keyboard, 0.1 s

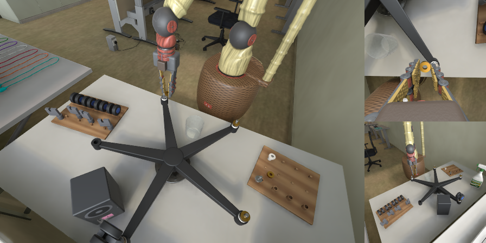R -39 488 572, 1 100 -1, -92 1 38, 25. Base. Camera 679, 4 78 63, 100 -6 0

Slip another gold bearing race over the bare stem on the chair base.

> a6 f3 w4 x25
